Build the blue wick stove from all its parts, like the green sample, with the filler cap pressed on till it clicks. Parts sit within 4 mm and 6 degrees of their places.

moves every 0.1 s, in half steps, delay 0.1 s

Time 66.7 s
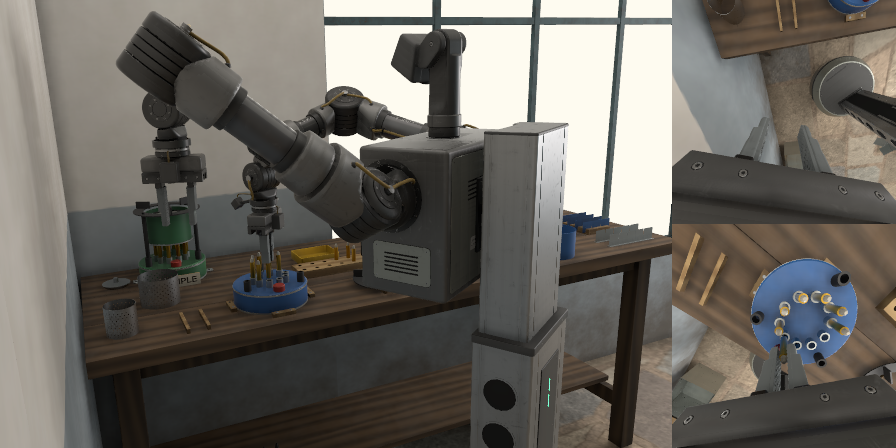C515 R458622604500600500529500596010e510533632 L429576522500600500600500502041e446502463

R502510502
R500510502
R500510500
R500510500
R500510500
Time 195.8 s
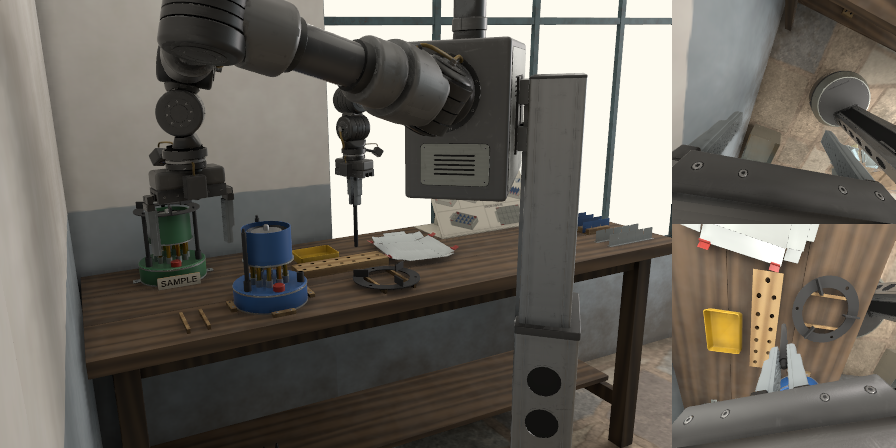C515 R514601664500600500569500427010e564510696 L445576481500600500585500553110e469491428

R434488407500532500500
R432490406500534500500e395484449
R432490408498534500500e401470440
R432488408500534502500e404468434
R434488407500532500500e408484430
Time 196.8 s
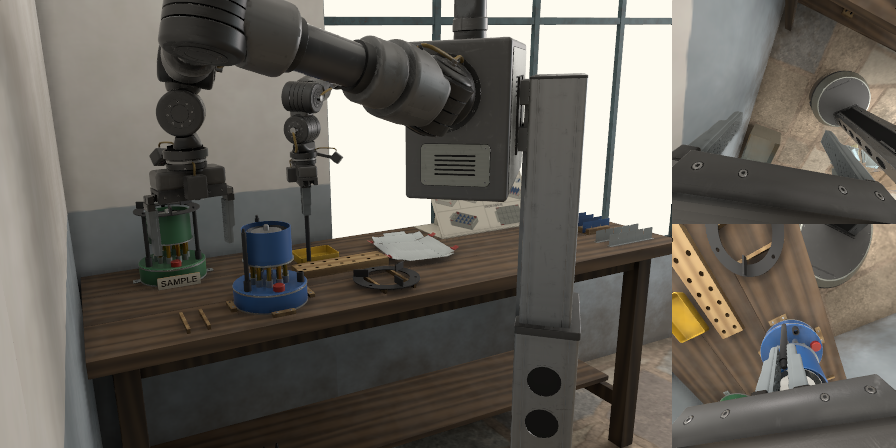C515 R482597619500600500520500402010e516503665 L445576481500600500585500553110e469491428

R479516470500512500500e475514470
R495516490
hold
R500500502
hold
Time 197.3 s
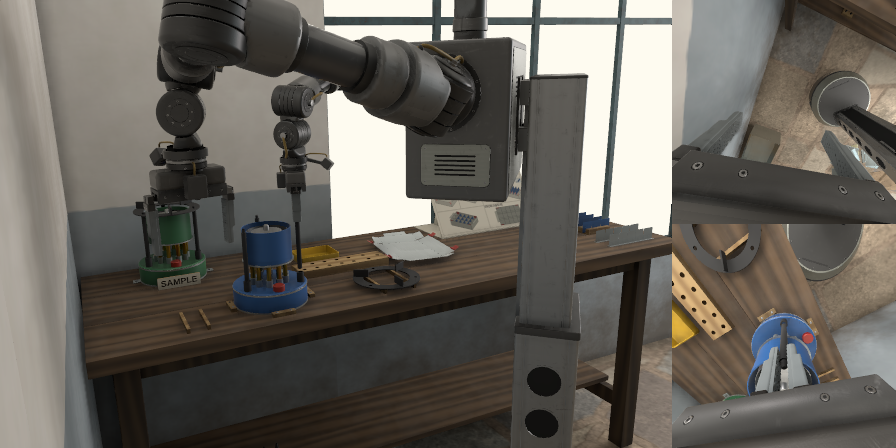C515 R478599613500600500512500401010e510506658 L445576481500600500585500553110e469491428

hold
R500502500
R502506502
R502512502498500500500
R502512502
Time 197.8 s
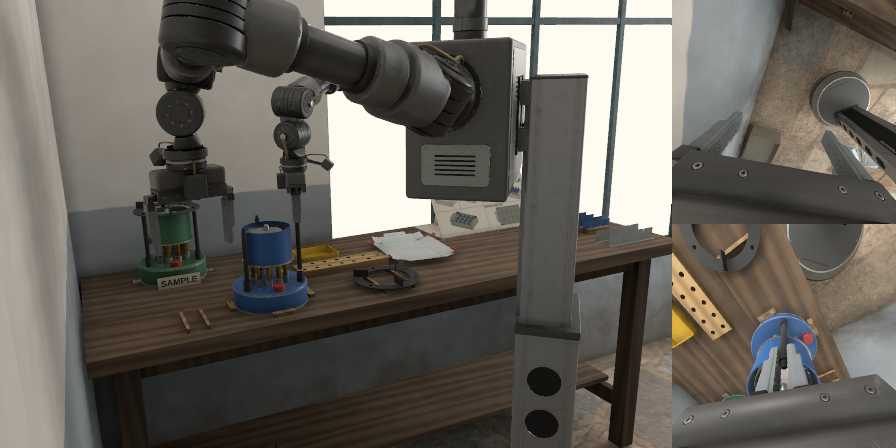C515 R478600613500600500512500401010e510507658 L445576481500600500585500553110e469491428

R500512500
R500510500
R500512500
R500512500
R500512500
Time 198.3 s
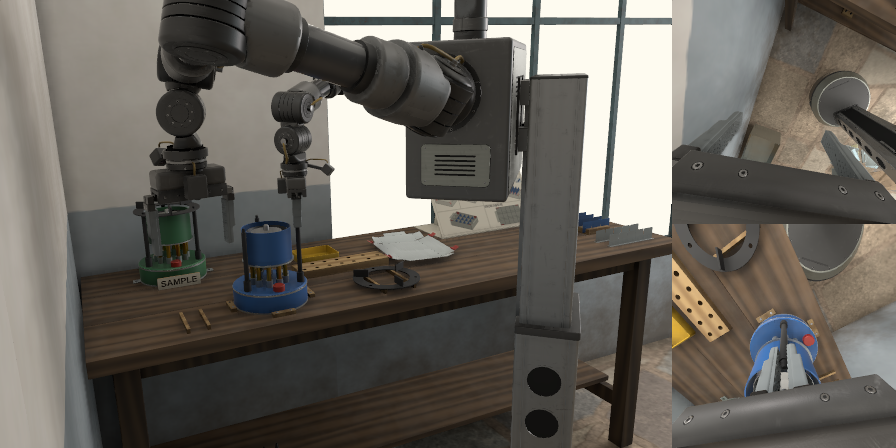C515 R478603613500600500512500401010e510509658 L445576481500600500585500553110e469491428

R502512500
R502512500
R500512500
R500510500
R500510500
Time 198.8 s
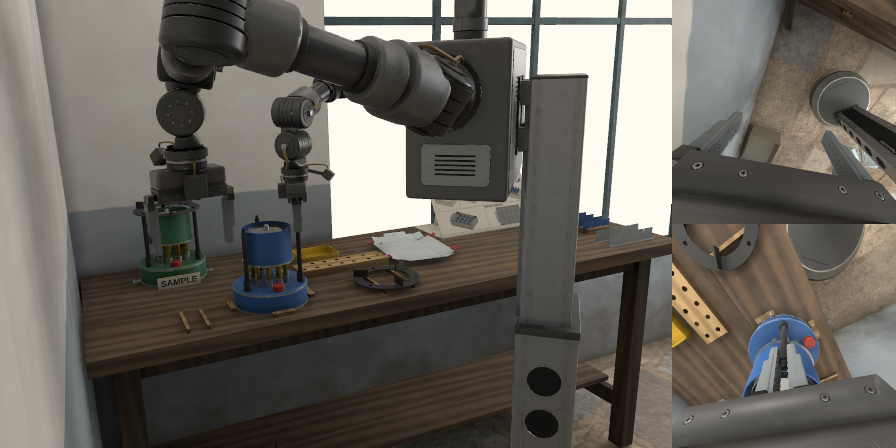C515 R478606613500600500512500401010e510511658 L445576481500600500585500553110e469491428

R500510500500500500510
R500508500500500500509
hold
hold
hold
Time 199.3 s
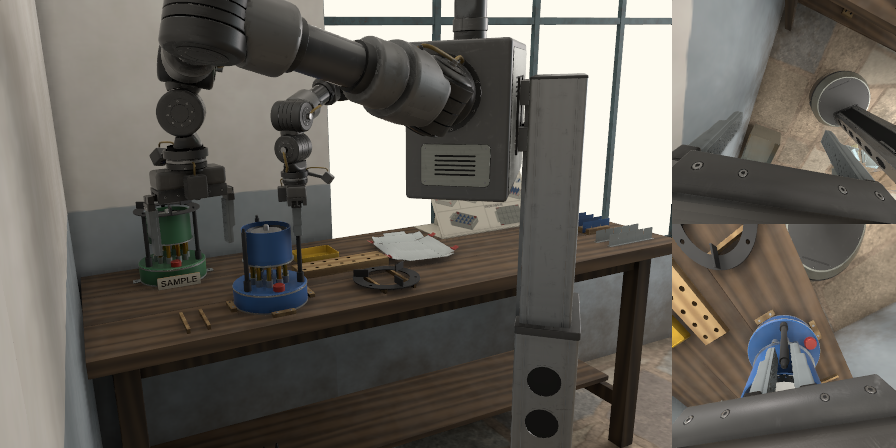C515 R477608613500600500512500401019e509512658 L445576481500600500585500553110e469491428

hold
hold
hold
hold
hold
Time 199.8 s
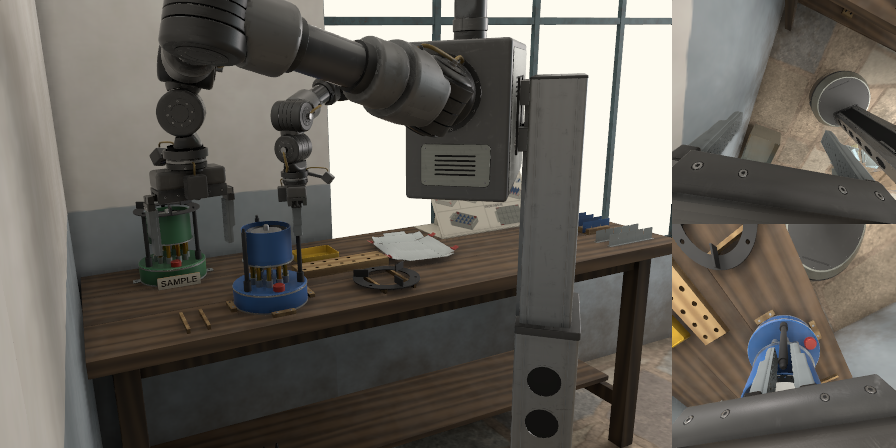C515 R478608613500600500512500401019e509512658 L445576481500600500585500553110e469491428

hold
hold
hold
R502478500
R502452500500498500500
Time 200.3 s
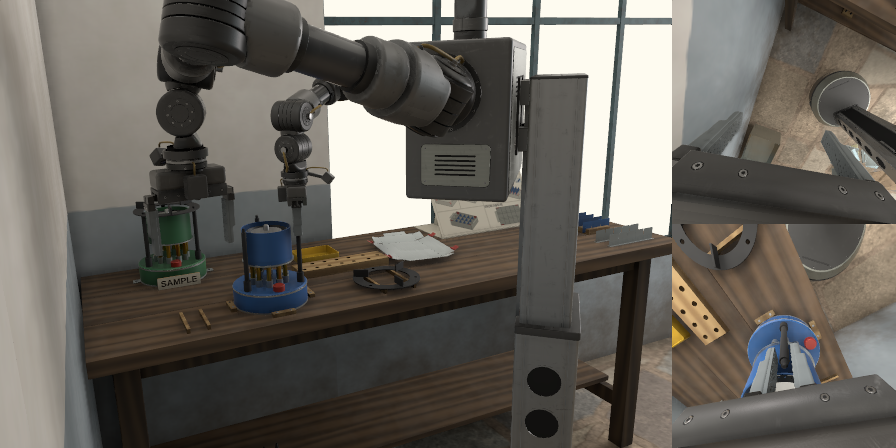C515 R478607613500600499512499401019e510512658 L445576481500600500585500553110e469491428

R504422504500494500500e513440507
R511414509500490500540e521424512
R526448520500478500500e526444520
R539502529500466500500
R543540536500460500500
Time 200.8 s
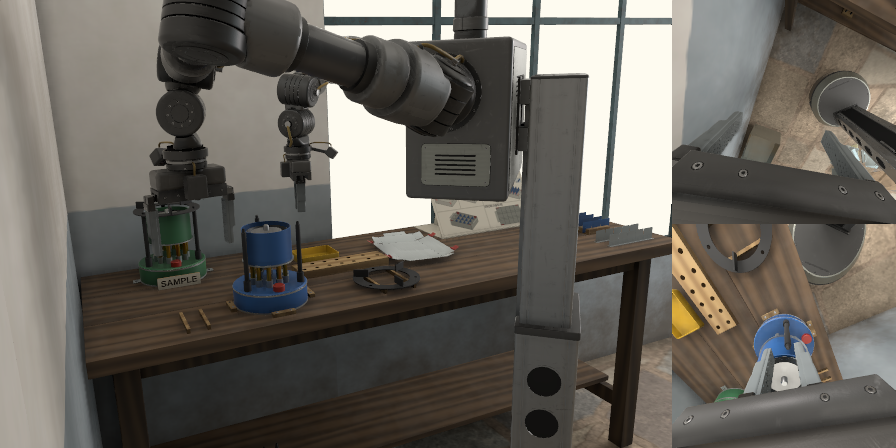C515 R481593615500600500523500403036e513500660 L445576481500600500585500553110e469491428

R541552539500458500500
R543556536500458500500
R543554534500460500500
R545554534500460500500
R543552534500460500500
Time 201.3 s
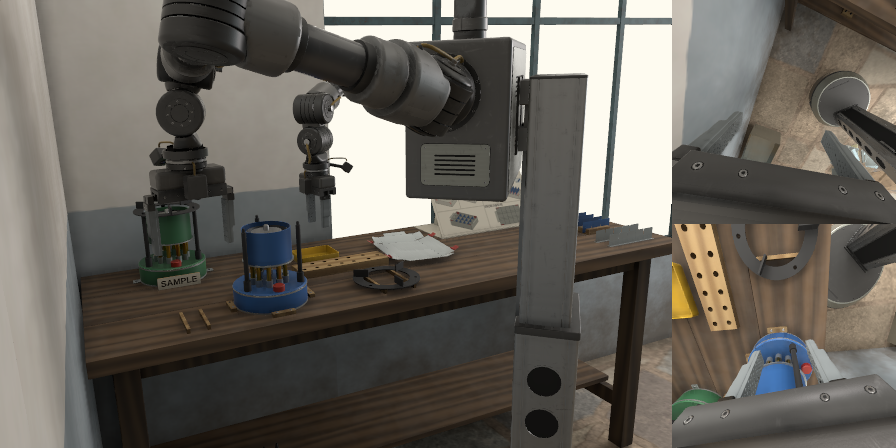C515 R492606624500600499556500417059e519507669 L445576481500600500585500553110e469491428

R545554536502458500500e527526530
R543554536500458500500
R543554534500458500500
R543552534500458500500
R545552534500458500500
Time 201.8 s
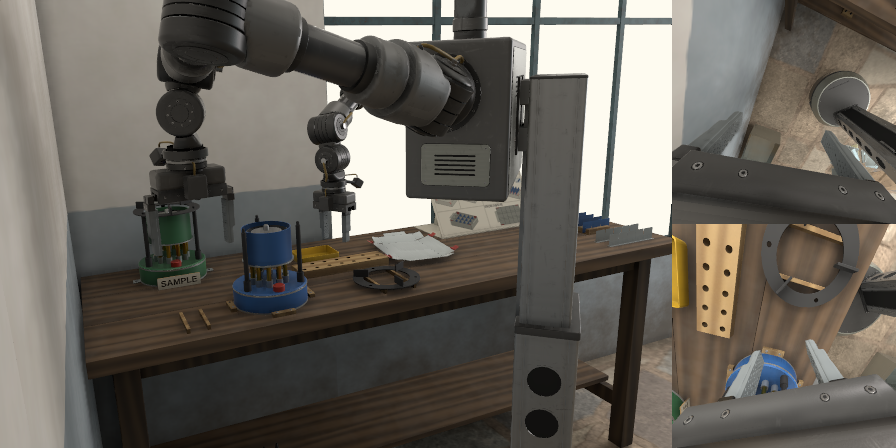C515 R502619633500600499581500442059e527515677 L445576481500600500585500553110e469491428

R545552536500460500500e543544530
R543554536500460500500e547550530
R543554536500460500500e549548528
R541550535500460500500
R539550529500464500500e544542520
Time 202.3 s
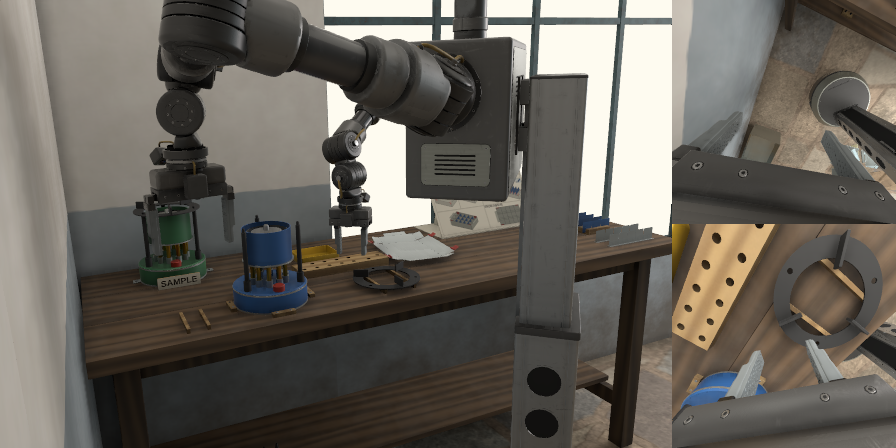C515 R514633643500600499597500477059e539527685 L445576481500600500585500553110e469491428

R528546522500474502500e537544513
R515538511500486502500e525536508
R505522506e512524501
R500508502500498500500e502510498
R500500500
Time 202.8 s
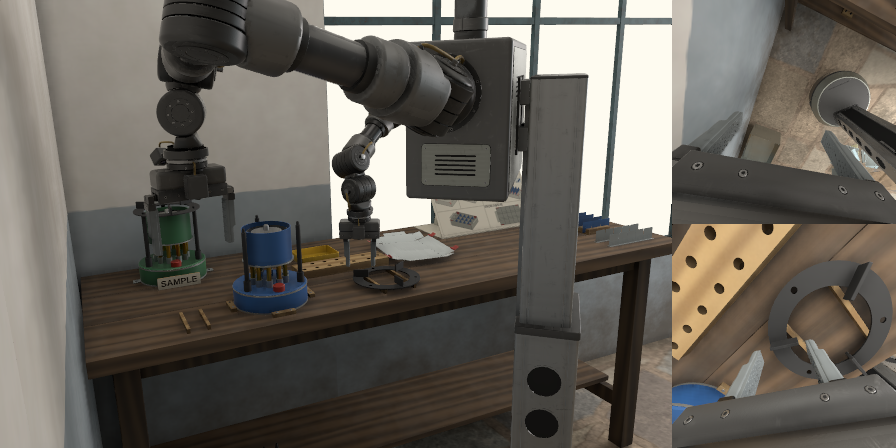C515 R518641646500600500599500489059e545535687 L445576481500600500585500553110e469491428

hold
hold
R500518500
R498538500
R500546500
